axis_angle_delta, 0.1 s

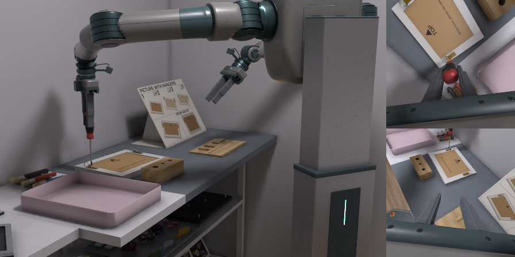R 517 135 244, -1 71 -71, 100 0 -1, 50. L 468 665 194, 0 0 -100, -100 -10 0, 33. Base. Camera -1403 1071 580, 89 -40 -21, -40 -91 0

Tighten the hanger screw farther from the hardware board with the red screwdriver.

right position: 0.0 0.0 0.0
left position: -0.1 -0.1 0.1; rotation: 0.00 0.00 1.00 36.3; gripper: 0.0
base: 0.0 0.0 0.0
